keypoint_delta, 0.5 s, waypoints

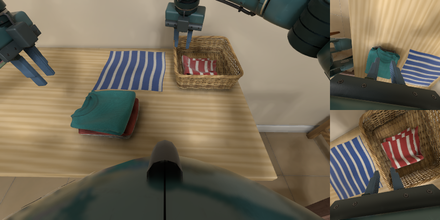R 60 285 521, 1 98 21, 98 3 -21, 29. L -293 244 297, 14 99 -1, 4 1 100, 28. Base. Head 0 52. Camera 426, 0 79 62, 100 0 0

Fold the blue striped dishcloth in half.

R500500500 L500500500 B500573499 E501500
